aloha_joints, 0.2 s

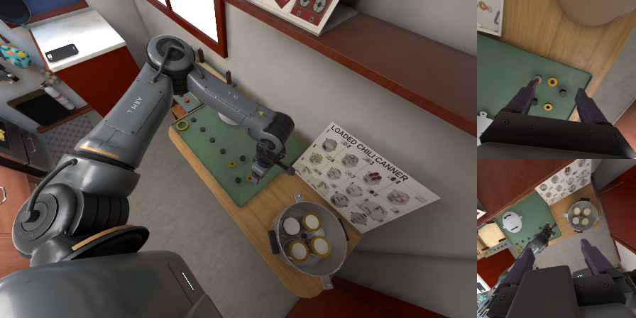R joints 153 2 -138 52 74 110 -54, 450 -13 746, 16 11 -98, -31 -94 -16, 94. L joints 100 33 -114 110 -70 2 -99, 440 160 176, 0 0 -100, -99 -10 0, 77. Torso joints 766. Base. Head 47 63. Camera 203 46 789, 31 33 -89, 73 -68 0
[1.751, 0.580, -1.991, 1.919, -1.218, 0.035, -1.723, 0.82, 2.667, 0.027, -2.404, 0.910, 1.289, 1.926, -0.936, 1.00, 0.766, 0.000, 0.000, 0.000, 0.818, 1.098]

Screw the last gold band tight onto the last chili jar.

[1.755, 0.735, -2.037, 1.962, -1.202, -0.001, -1.615, 0.82, 2.666, 0.027, -2.401, 0.907, 1.281, 1.930, -0.942, 1.00, 0.765, 0.000, 0.000, 0.000, 0.818, 1.098]
